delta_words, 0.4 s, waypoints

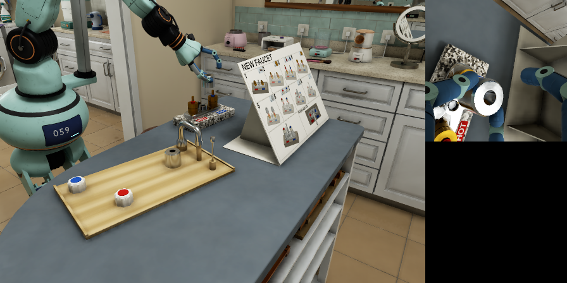R -8 286 1110, 67 72 21, 60 -34 -73, 51, tips 0 -31 147, 34 20 146, -26 15 147. Camera 1292, 0 45 89, 100 0 0

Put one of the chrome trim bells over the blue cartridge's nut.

R right 10 down 10 away 17 ccw 2 close 15t500505499i500500500m506492497
